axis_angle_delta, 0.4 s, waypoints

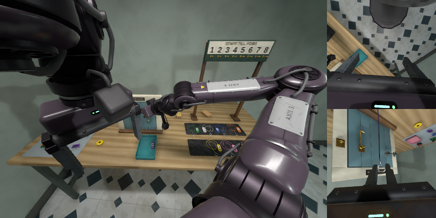R 541 -308 277, 85 1 -53, -2 100 0, 19. L 295 -78 415, 0 0 -100, 0 100 0, 110. Base. Head -42 34. Camera 119 -63 608, 62 -55 -56, -67 -74 0

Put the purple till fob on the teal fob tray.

right position: -2.8 5.0 -6.8; rotation: -0.04 1.00 0.04 7.7; gripper: 1.1
left position: -0.1 0.1 0.0; rotation: -0.95 -0.29 -0.07 0.1
base: 0.0 0.0 0.0
